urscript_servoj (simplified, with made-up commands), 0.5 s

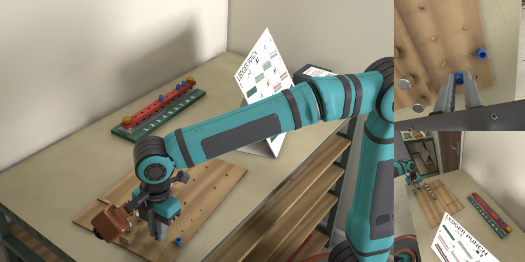R joints -49 -1 108 0 72 -45, 438 438 47, 0 0 -100, -100 -7 0, 14. Base. Camera -143 1001 878, 53 -65 -55, -78 -63 0
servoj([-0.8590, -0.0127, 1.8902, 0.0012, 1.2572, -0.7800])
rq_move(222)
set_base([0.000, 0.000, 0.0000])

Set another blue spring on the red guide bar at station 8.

servoj([-0.6335, -0.0064, 1.7693, 0.0023, 1.3741, -1.0049])
rq_move(255)
set_base([0.000, 0.000, 0.0001])
